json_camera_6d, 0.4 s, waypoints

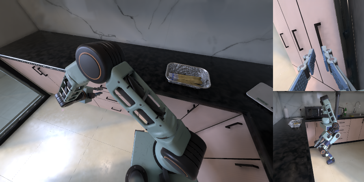R -287 1 716, 21 -13 97, 20 -96 -17, 21. Base. Camera 1349, 0 -58 -81
{"arm": {"position": [-0.287, 0.001, 0.716], "rotation": [-0.957, -0.233, 0.174, 0.203, -0.963, -0.174], "gripper": 0.021}, "base": [0.000, 0.000, 0.000]}

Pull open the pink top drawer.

{"arm": {"position": [-0.271, -0.020, 0.803], "rotation": [-0.961, -0.226, 0.163, 0.198, -0.965, -0.171], "gripper": 0.021}, "base": [0.000, 0.000, 0.000]}
